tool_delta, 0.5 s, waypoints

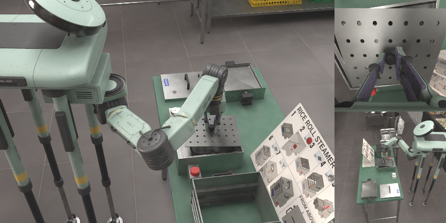R 160 989 1051, 1 100 0, 100 -1 -1, 20. Base. Camera 1125, -1 65 76, 100 1 0

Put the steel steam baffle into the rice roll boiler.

R487480518501500485480 B500500500
